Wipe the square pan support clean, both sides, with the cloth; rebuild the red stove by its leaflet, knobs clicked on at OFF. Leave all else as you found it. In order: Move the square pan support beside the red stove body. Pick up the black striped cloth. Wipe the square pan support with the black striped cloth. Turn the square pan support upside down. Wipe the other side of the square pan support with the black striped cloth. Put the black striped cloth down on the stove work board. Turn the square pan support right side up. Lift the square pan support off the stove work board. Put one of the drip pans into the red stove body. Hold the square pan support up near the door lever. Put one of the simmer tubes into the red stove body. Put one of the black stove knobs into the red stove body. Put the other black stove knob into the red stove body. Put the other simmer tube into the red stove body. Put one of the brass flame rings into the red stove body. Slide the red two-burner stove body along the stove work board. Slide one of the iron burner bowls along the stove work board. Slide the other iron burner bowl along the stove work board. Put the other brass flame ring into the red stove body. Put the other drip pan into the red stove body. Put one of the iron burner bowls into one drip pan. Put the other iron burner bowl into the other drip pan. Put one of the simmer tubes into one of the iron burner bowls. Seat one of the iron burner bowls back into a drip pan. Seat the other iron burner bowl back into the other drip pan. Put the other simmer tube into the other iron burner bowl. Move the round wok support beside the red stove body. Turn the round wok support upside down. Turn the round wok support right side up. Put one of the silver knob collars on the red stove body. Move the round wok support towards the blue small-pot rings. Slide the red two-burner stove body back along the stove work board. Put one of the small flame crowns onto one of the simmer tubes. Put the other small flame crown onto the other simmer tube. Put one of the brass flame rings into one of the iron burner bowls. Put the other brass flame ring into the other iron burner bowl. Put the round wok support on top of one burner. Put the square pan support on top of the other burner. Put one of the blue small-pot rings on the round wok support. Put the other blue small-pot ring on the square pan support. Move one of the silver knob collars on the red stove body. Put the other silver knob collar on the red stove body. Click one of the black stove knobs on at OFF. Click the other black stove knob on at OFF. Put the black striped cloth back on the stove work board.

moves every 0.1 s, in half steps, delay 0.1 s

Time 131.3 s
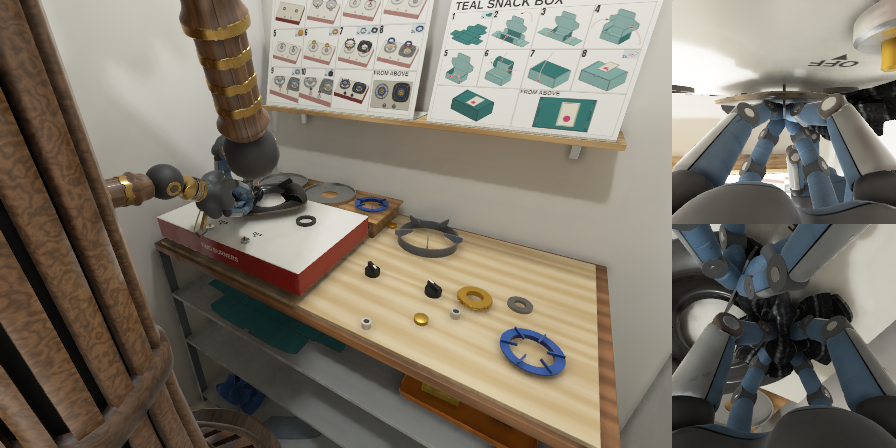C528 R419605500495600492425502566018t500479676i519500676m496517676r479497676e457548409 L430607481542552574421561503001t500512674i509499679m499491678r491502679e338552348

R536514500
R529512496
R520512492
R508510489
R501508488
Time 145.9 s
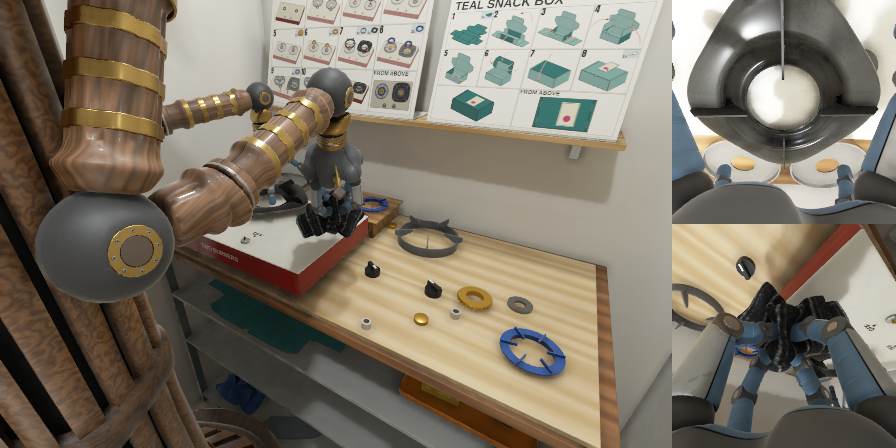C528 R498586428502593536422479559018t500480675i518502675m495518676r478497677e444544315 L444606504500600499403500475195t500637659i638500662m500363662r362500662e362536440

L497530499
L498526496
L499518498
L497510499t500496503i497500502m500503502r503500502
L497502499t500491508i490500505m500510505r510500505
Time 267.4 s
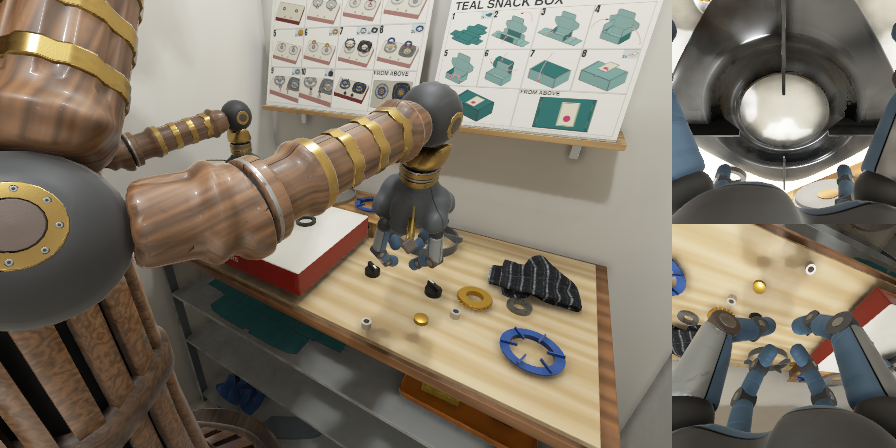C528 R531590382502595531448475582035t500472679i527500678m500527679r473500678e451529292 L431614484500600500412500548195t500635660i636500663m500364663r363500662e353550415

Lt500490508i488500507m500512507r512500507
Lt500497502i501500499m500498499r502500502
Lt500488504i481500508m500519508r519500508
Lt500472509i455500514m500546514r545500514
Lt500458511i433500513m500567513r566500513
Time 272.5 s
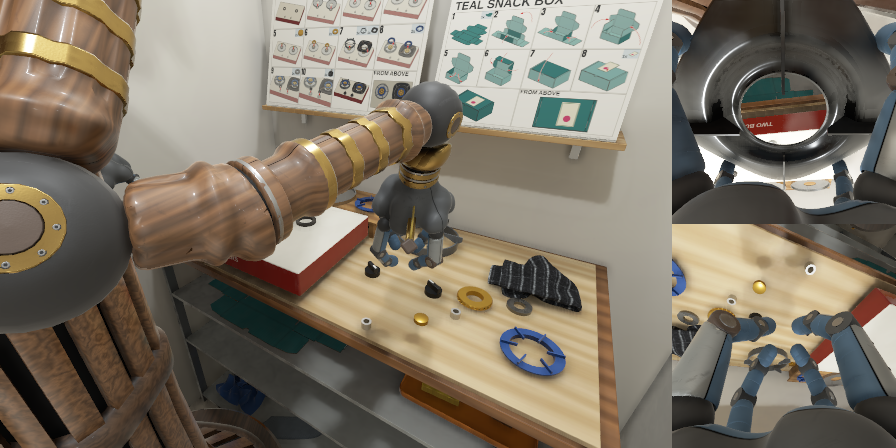C528 R531590382502595531448475582035t500472679i527500678m500527679r473500678e451529292 L371597431512598513401512495195t500626667i627500667m500373667r373500668e328542325

R494506510501500502500
R492512515e497512515
R489518522499500503500e494518523
R485522528500500504500e496522527
R483526533500498504500e496524531
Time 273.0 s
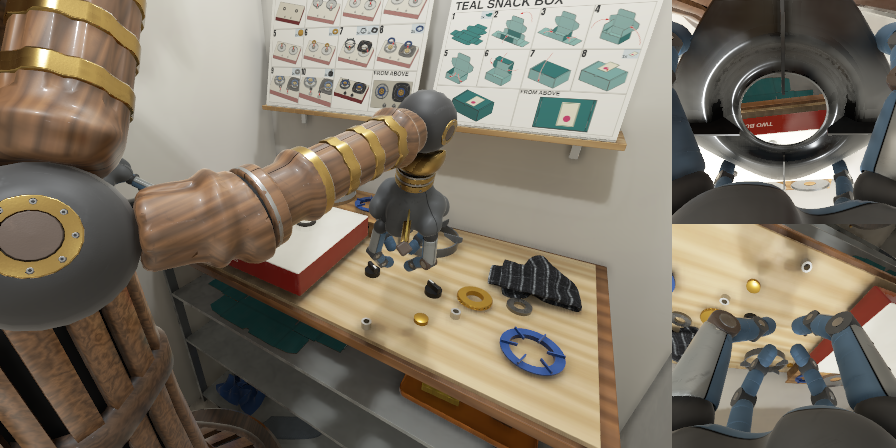C528 R529593386501595531449473582035t500472679i527500678m500527679r473500678e450531295 L371597431512598513401512495195t500626667i627500667m500373667r373500668e328541325

R481528541500498504500e496528536
R478530549501498506500e497530542
R476534555501498506500e495534547
R476534562501496506500e496534554
R472532568501496506500e498534557
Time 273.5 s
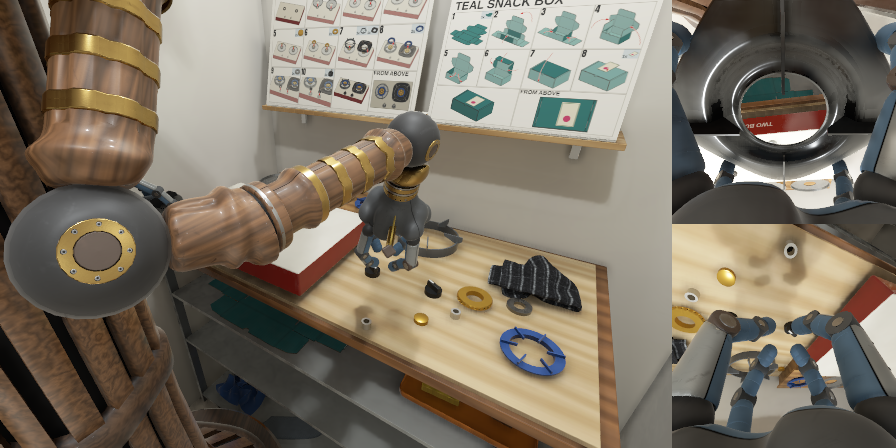C528 R524602398495594532449470580035t500472679i527500678m500527679r473500678e449539305 L371597431512598513401512495195t500626667i627500667m500373667r373500668e328541325

R471530575500496504500e499534564
R472528582500494504500e499536568 Li432500513m500567513r561498513
R472524586500492504500e503534572
R474522590502492504500e504530574
R476518593501492502500e505528576
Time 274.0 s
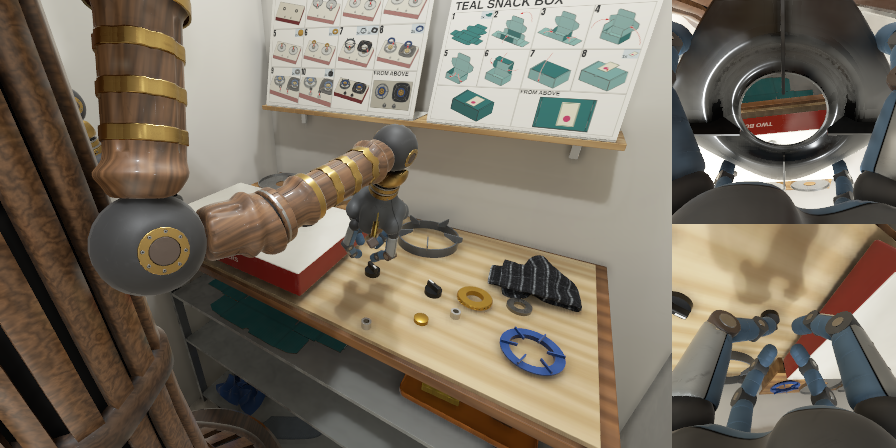C528 R516610420488594532446467577035t500472679i527500678m500527679r473500678e449548323 L371597431512598513401512495195t500626667i627500667m500373667r373500668e328541325

R477510595500492500500e509526579
R479504596500490500500e512522581
R482500597499490498500e515518582
R484496596498490496500e517516581
R482492592498486496500e518512579
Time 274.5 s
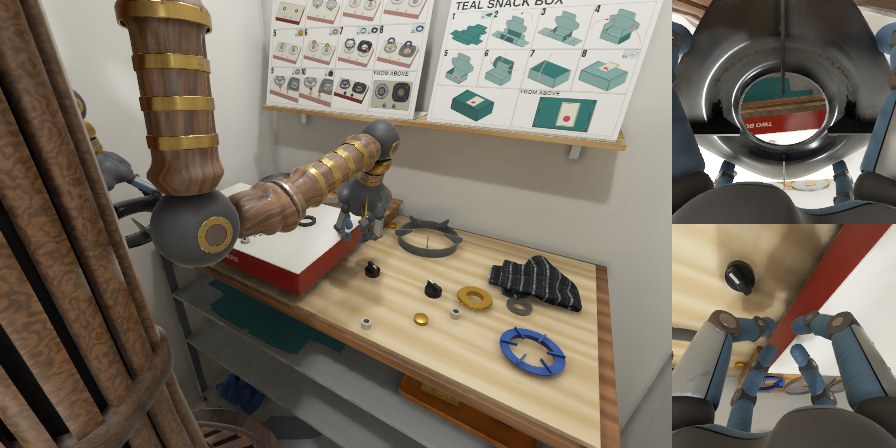C528 R511612447486594531439467572035t500472679i527500678m500527679r473500678e452555345 L371597431512598513401512495195t500626667i627500667m500373667r373500668e328541325

R479488587495482496500e519508576
R478486581495482494500e519504573
R480482575494482492500e519502569
R484478569494482492500e520500566 L498498496
R487478563495482491500
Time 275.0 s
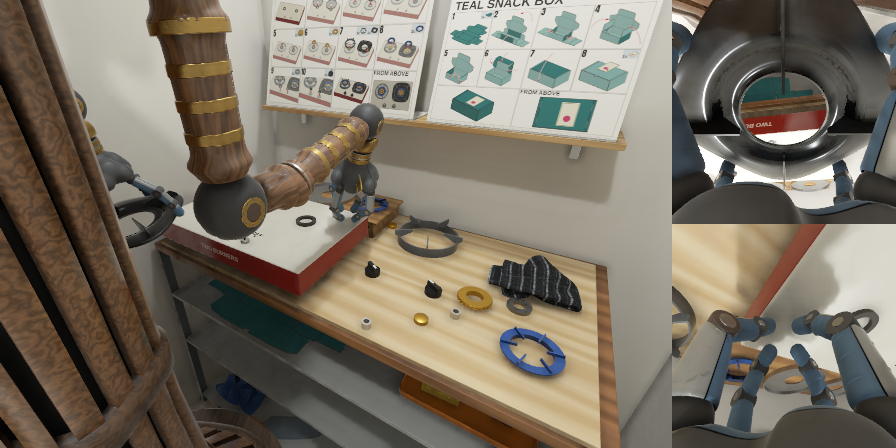C528 R506609469486596524426474563035t500472679i527500678m500527679r473500678e458557366 L371597431512598513401512495195t500626667i627500667m500373667r373500668e328541325

R491476556495484489500
R491476549495486489500
R496476545495486491500
R499480537495488491500
R498480532496492493500e517494534 Lt500460511i432499513m500568513r560499513
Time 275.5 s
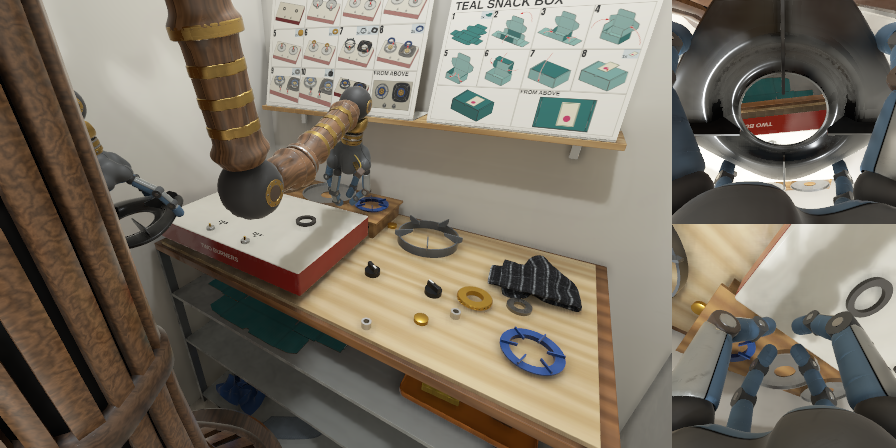C528 R505603484492598517416484552035t500472679i527500678m500527679r473500678e462556381 L371597431512598513401512495195t500626667i627500667m500373667r373500668e328541325

R499482525496494493500e518494527
R502484517497494495500
R499488512498494496500
R499492507
R499496503
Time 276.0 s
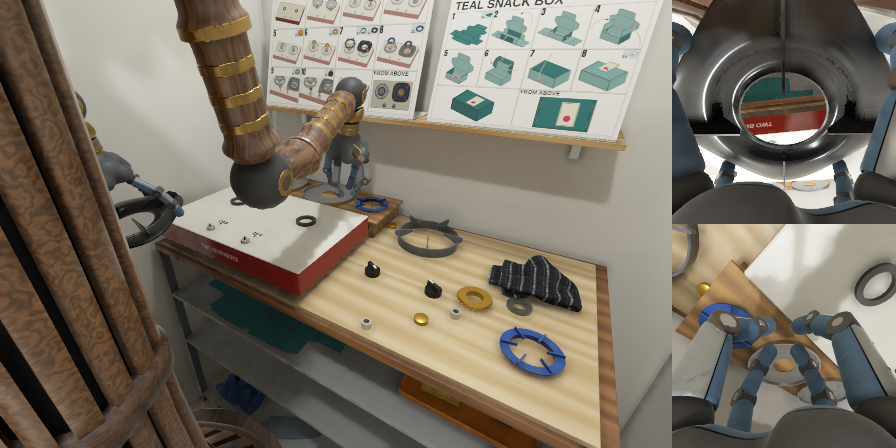C528 R505600490496599513413490548035t500472679i527500678m500527679r473500678e466554388 L371597431512598513401512495195t500626667i627500667m500373667r373500668e328541324

hold
hold
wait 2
R497506511499498498500
R493514530498494496500
R489524557497490495500
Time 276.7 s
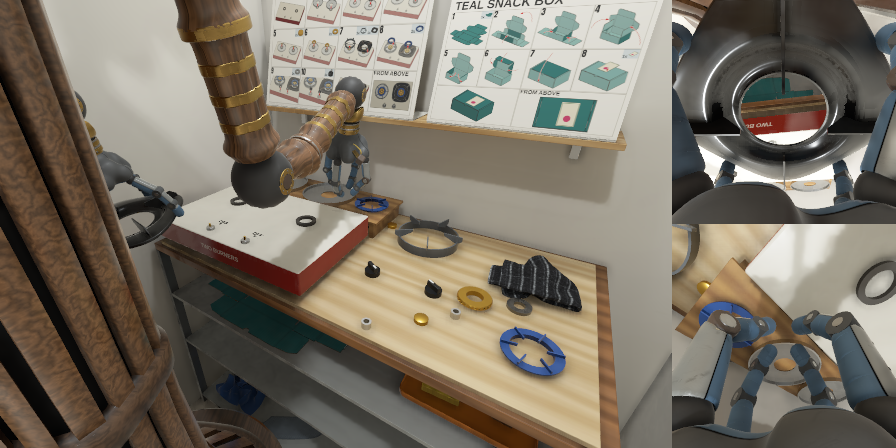C528 R505601491496599513412490547035t500472679i527500678m500527679r473500678e466554389 L371597431512598513401512495195t500626667i627500667m500373667r373500668e328541324

R487534576496486493500
R488542578496486493500
R489540566496488493500
R490530541500492496500
R496518518501496497500
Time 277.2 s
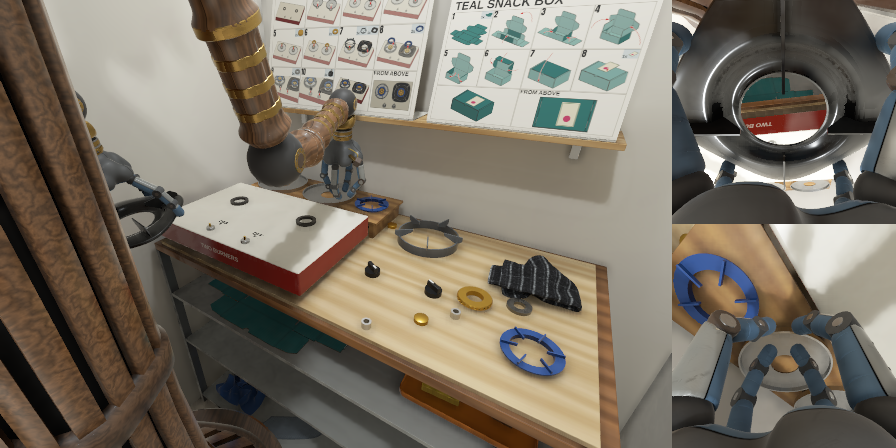C528 R503611509500600508407497537035t500472679i527500678m500527679r473500678e470549404 L371597431512598513401512495195t500626667i627500667m500373667r373500668e328541324

R499508503
hold
hold
hold
R498506501
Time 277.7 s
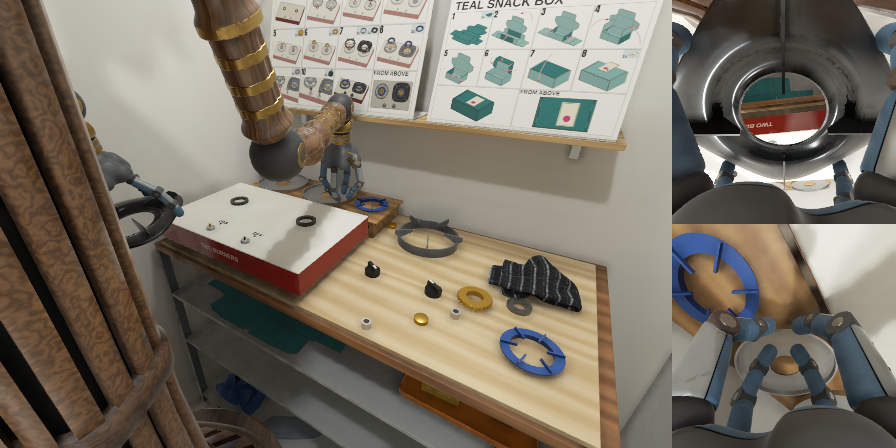C528 R502613511501600508407498536035t500472679i527500678m500527679r473500678e471548406 L371597431512598513401512495195t500626667i627500667m500373667r373500668e328541324

R497516499 Lt500461511m501568513
R497522499
R497524499503500501500
R499518498
R501510497
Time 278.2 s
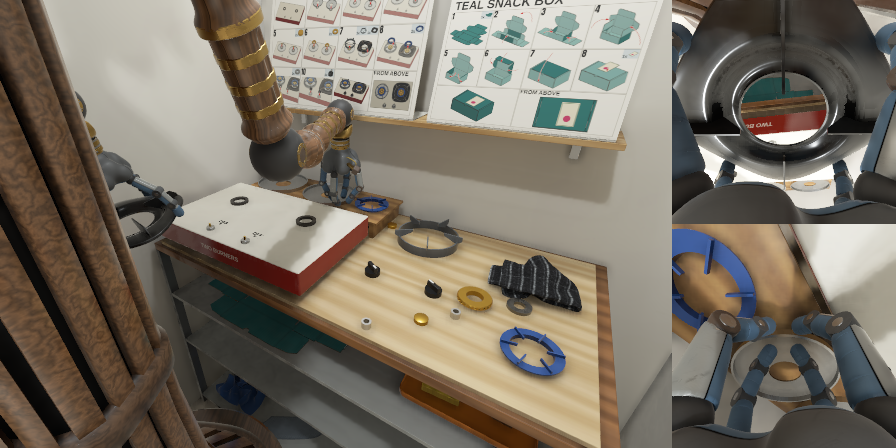C528 R502618512501600509407497536035t500472679i527500678m500527679r473500678e471548406 L371597431512598513401512495195t500626667i627500667m500373667r373500668e328541324

R499504498
hold
hold
Rm501501501
R499502498m501502501
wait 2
R499504498
Ri500501501
Rm500503502
Rm500504502
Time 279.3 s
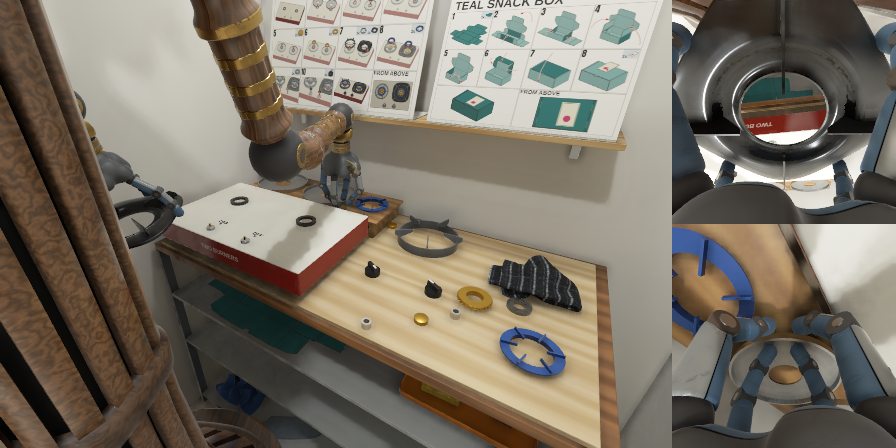C528 R502620512500600509407497536034t500472679i527500679m500526678r473500678e471548406 L371597431512598513401512495195t500626667i627500667m500373667r373500668e328541324

hold
Rt500505500i495500501m500497501r504500501
R499502498i495500500m500496500
Rt500505500i495500500m500495500r505500500
Rt500505500i494500500m500495500r506500500
Rt500505500i495500500r506500500 Li431499513m502569513r559499513
Rt500505500i494500500m500496501r506500500
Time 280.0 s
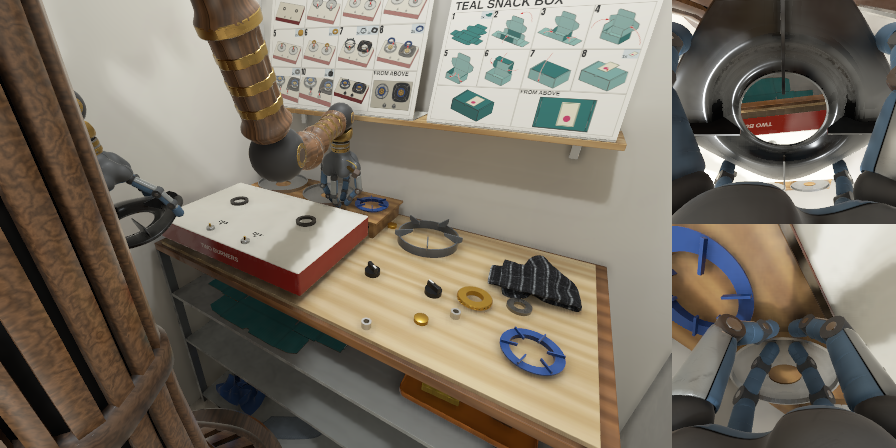C528 R502620512500600510407497536023t500478679i521500679m500522678r478500679e471548406 L371597431512598513401512495195t500626667i627500667m500373667r373500668e328541324

Rt500505500i494500499m500496500r506500499
Rt500505500i494500499m500495500r506500499
Rt500505500i499500500m500495500r506500500
Rt500500499r505500500
Rt500499499m500496500r500499499
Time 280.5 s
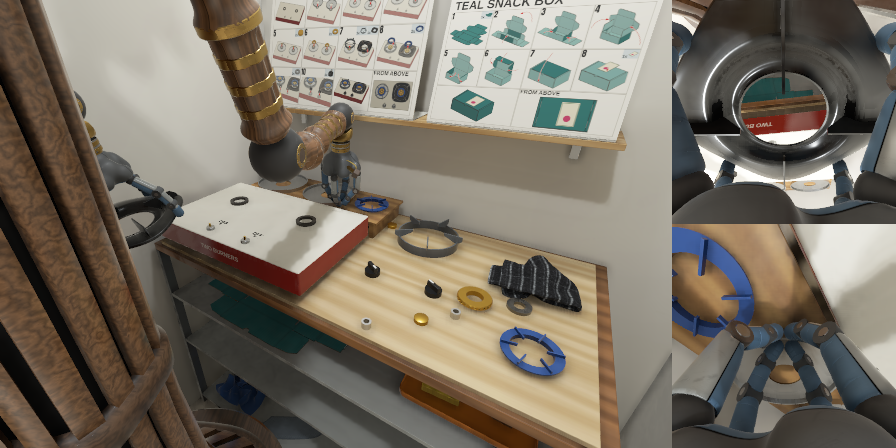C528 R502620512500600510407497536010t500486680i515499679m500515678r486501679e471548406 L371597431512598513401512495195t500626667i627500667m500373667r373500668e328541324

Rt500508496i489500494m500491495r511499494
Rt500524486i468501478m500472480r531499478
Rt500536474i453501459m501457461r547500459
Rt500537469i452501453m501453453r550499451
Rt500536470i453501454r549498452
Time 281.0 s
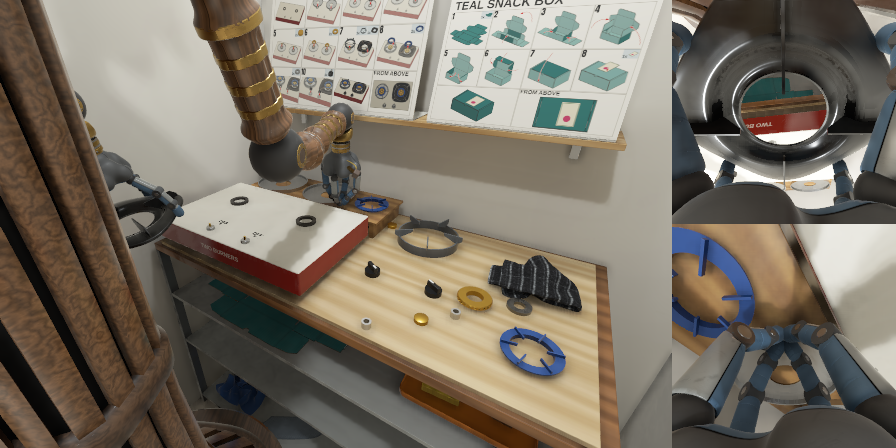C528 R502620512500600510407497536002t500489678i511499677m500511677r490501678e471548406 L371597431512598513401512495195t500626667i627500667m500373667r373500668e328541324

Rt500534472i459505460m500453454
Rt500533472i455505456r546499453
hold
Rt500498501i498504500m498498499r502498499
Rt500513491i478504484m498477484r523498483
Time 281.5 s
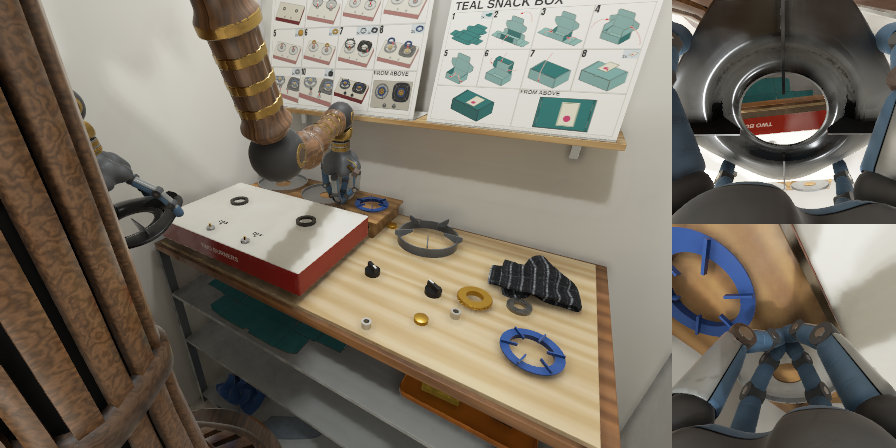C528 R502619512501600510407497536000t500493675i509496676m502510676r493502676e471548406 L371597431512598513401512495195t500626667i627500667m500373667r373500668e328541324

R499498498t500525480i461504466m498460466r540498464
R499496498495500498500t500531474i455504455m498454455r547499453
R499486498491500496500
R496468497487498493500
R493458495486498494500
R490460489486500494500
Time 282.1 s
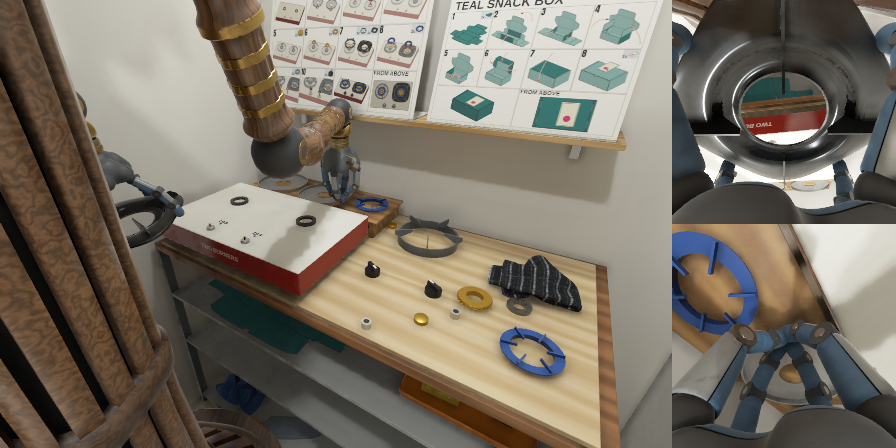C528 R502616512503600504407502536000t500494675i509496676m503510676r492503676e471547409 L371597431512598513401512495195t500626667i627500667m500373667r373500668e328541324

R486472478488500495500i454504454
R481486467
R478498462
R479508464502498504500t500530474m499453454
R482514469503496505500r548498452
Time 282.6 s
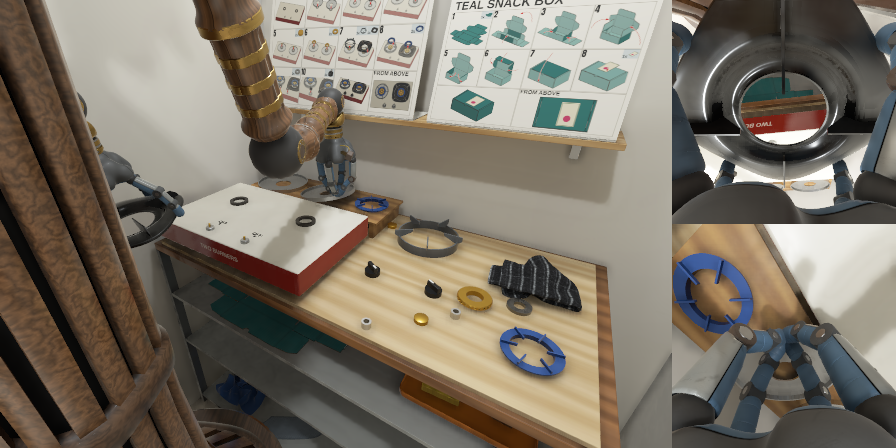C528 R500610507508600497407508537000t500493675i510499677m500511677r491502677e470548407 L371597431512598513401512495195t500626667i627500667m500373667r373500668e328541324

R487514480505496504500
R489512488m502453453
hold
hold
hold
